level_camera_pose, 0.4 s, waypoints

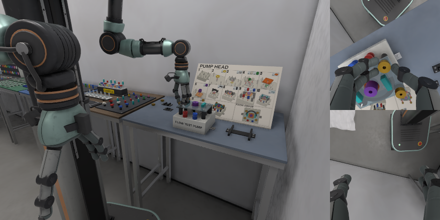R -172 237 270, 0 100 0, 23 0 97, 126, tips 0 -75 146, 12 74 147, -12 74 147. L 70 251 775, 0 100 0, -47 0 88, 22, tips 0 20 144, 12 -19 146, -12 -19 146. Base. Camera 374, -1 35 94, 100 2 0
R457559317500600500523500597126t500500500i500500500m500500500 L517563444500600500453500588022t500500500i500500500m500500500 B500500500

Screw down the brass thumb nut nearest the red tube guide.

R457559318 L517563444500600500409500541017t500499501i500502500m500502500
